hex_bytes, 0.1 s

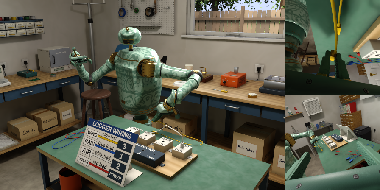R -439 359 1938, 47 9 -88, -88 6 -47, 110. L 59 638 1528, -56 77 30, -68 -22 -70, 12. Base. Camera 1603, -1 30 95, 100 3 0

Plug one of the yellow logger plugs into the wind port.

80080080080080080000075D91B7A37418379A2FFF800800800
